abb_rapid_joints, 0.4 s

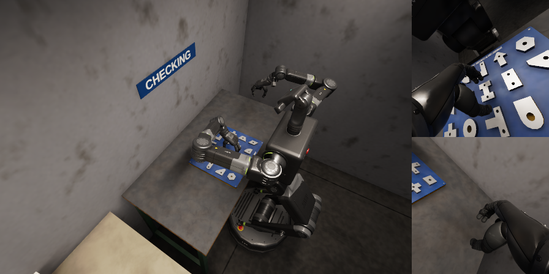R joints 95 106 -77 127 91 -67 13, 327 -420 1065, 0 0 -100, 98 17 0, 49, tips 15 15 124, 24 79 125, 6 78 126, -10 41 66, -21 39 60. L joints 96 14 -110 94 131 -77 -105, 310 6 916, 0 0 -100, 99 12 0, 62, tips 15 -7 125, 24 -84 126, 6 -85 126, -10 -42 58, -22 -41 53. Torso joints 309. Base. Camera -47 797 2050, 37 -54 -76, -84 -54 -3
T_ROB_R: MoveAbsJ [94.9,105.9,-77.2,127.3,90.9,-67.1,13.1], vmax, fine, tool0;
T_ROB_R: g_MoveTo 48.6;
T_ROB_R: Set_thumb [14.9,14.8,124.3];
T_ROB_R: Set_index [24.0,78.7,125.3];
T_ROB_R: Set_middle [6.3,78.3,125.5];
T_ROB_R: Set_ring [-9.9,40.7,66.4];
T_ROB_R: Set_little [-21.4,39.3,59.7];
T_ROB_L: MoveAbsJ [96.1,13.9,-109.6,94.0,131.1,-77.5,-105.2], vmax, fine, tool0;
T_ROB_L: g_MoveTo 61.7;
T_ROB_L: Set_thumb [14.8,-7.5,124.7];
T_ROB_L: Set_index [23.8,-83.8,125.6];
T_ROB_L: Set_middle [6.3,-84.5,126.0];
T_ROB_L: Set_ring [-9.8,-41.9,58.1];
T_ROB_L: Set_little [-21.8,-40.6,52.5];
Set_torso [309.0];
Set_base [0.0,0.0,0.0];

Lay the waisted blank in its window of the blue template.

T_ROB_R: MoveAbsJ [94.8,105.9,-77.3,127.3,90.9,-67.0,13.0], vmax, fine, tool0;
T_ROB_R: Set_thumb [15.0,14.9,124.3];
T_ROB_R: Set_index [24.0,79.0,125.2];
T_ROB_R: Set_middle [6.2,78.3,125.5];
T_ROB_R: Set_little [-20.8,39.3,59.2];
T_ROB_L: MoveAbsJ [99.6,25.1,-109.7,90.5,136.1,-70.2,-91.0], vmax, fine, tool0;
T_ROB_L: Set_thumb [14.9,-8.8,124.7];
T_ROB_L: Set_index [23.7,-83.8,125.6];
T_ROB_L: Set_middle [6.2,-85.5,126.0];
T_ROB_L: Set_ring [-9.8,-39.9,65.1];
T_ROB_L: Set_little [-20.8,-39.6,58.5];
Set_base [-0.1,0.2,0.0];
